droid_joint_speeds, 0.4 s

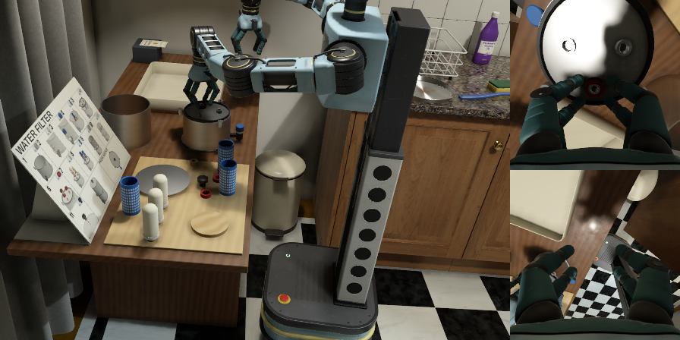R joints 88 78 -75 125 -83 100 19, 379 -297 1041, 0 1 -100, -87 -49 0, 55, tips 18 -36 131, 19 36 131, -19 36 131, -19 -36 131. L joints 77 -2 -81 63 -106 93 105, 500 -61 932, 0 0 -100, 75 66 0, 30, tips 18 23 131, 19 -23 131, -19 -23 131, -19 23 131. Torso joints 714. Base. Camera 193 1479 1681, 6 -84 -54, -99 -12 7

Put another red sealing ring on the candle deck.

[0.00, 0.00, 0.00, 0.00, 0.00, 0.00, 0.00, 0.50, 0.000, 0.000, 0.000, 0.000, 0.000, 0.000, 0.000, 0.000, 0.000, 0.000, 0.000, 0.000, -0.05, 0.80, 0.04, 1.07, 0.10, 0.11, -0.26, 0.78, 0.000, 0.005, 0.003, 0.000, -0.011, 0.003, 0.000, -0.011, 0.002, 0.000, 0.012, 0.002, 0.000, 0.000, 0.000, 0.000]
